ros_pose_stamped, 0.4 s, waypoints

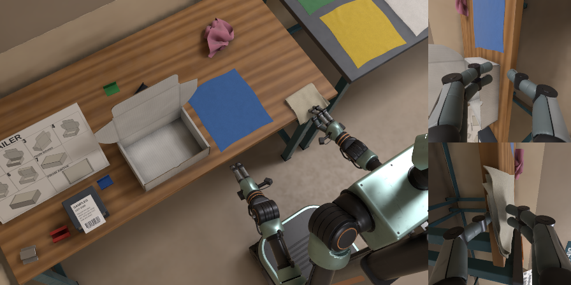R 479 -175 800, 97 9 -21, 21 0 98, 20, tips 0 -19 146, 12 17 147, -12 20 147. L 413 254 900, 81 -14 -56, -57 1 -82, 23, tips 0 21 145, 12 -19 146, -12 -19 146. Base. Camera 68 685 2476, 28 -25 -93, -54 -84 6
right_pose: {position: {x: 0.4794, y: -0.1747, z: 0.7995}, orientation: {x: 0.528, y: 0.570, z: 0.469, w: 0.419}}
right_gripper: {position: 0.0203}
right_thumb: {thumb_x: 0.0000, thumb_y: -0.0188, thumb_z: 0.1455}
right_index: {index_x: 0.0115, index_y: 0.0175, index_z: 0.1470}
right_middle: {middle_x: -0.0115, middle_y: 0.0198, middle_z: 0.1467}
left_pose: {position: {x: 0.4135, y: 0.2544, z: 0.8999}, orientation: {x: -0.599, y: 0.651, z: -0.371, w: 0.283}}
left_gripper: {position: 0.0227}
left_thumb: {thumb_x: 0.0000, thumb_y: 0.0207, thumb_z: 0.1454}
left_index: {index_x: 0.0115, index_y: -0.0191, index_z: 0.1462}
left_middle: {middle_x: -0.0115, middle_y: -0.0191, middle_z: 0.1464}
base: {forward: 0.0000, left: 0.0000, turn_left: 0.000}

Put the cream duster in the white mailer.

right_pose: {position: {x: 0.4798, y: -0.1750, z: 0.8059}, orientation: {x: 0.528, y: 0.570, z: 0.469, w: 0.419}}
right_gripper: {position: 0.0049}
right_thumb: {thumb_x: 0.0000, thumb_y: -0.0108, thumb_z: 0.1455}
right_index: {index_x: 0.0115, index_y: 0.0081, index_z: 0.1470}
right_middle: {middle_x: -0.0115, middle_y: 0.0120, middle_z: 0.1467}
left_gripper: {position: 0.0229}
left_thumb: {thumb_x: 0.0000, thumb_y: 0.0205, thumb_z: 0.1456}
left_index: {index_x: 0.0115, index_y: -0.0200, index_z: 0.1461}
left_middle: {middle_x: -0.0115, middle_y: -0.0192, middle_z: 0.1466}
